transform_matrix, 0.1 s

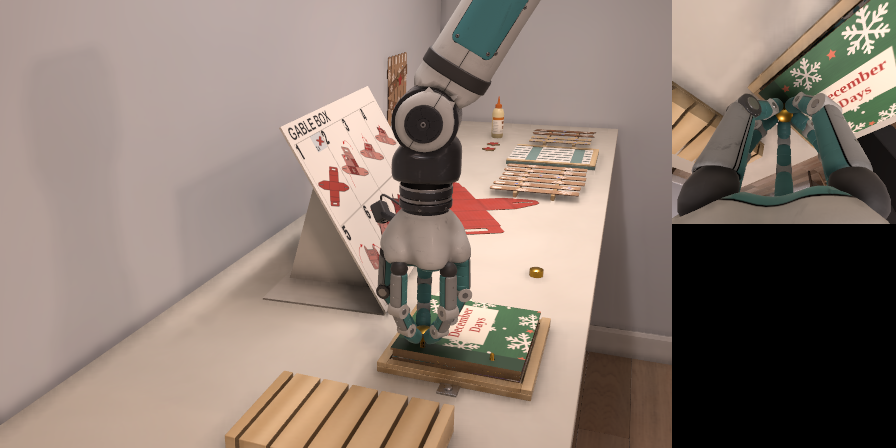R 639 33 857, 0 0 -100, -99 17 0, 16, tips 0 -16 147, 16 -5 146, 10 13 147, -9 13 147, -15 -5 147. Camera 519 776 1244, 28 -90 -32, -96 -29 -2
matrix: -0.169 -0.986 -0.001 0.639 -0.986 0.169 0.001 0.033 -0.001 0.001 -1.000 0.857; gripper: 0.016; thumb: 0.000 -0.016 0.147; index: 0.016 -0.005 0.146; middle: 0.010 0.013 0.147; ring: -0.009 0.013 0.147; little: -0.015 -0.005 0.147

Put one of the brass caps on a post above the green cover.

matrix: -0.168 -0.986 0.000 0.639 -0.986 0.168 0.000 0.034 0.000 0.000 -1.000 0.851; gripper: 0.001; thumb: 0.000 -0.003 0.140; index: 0.002 0.000 0.138; middle: -0.001 0.000 0.138; ring: -0.002 0.000 0.139; little: 0.001 0.000 0.138
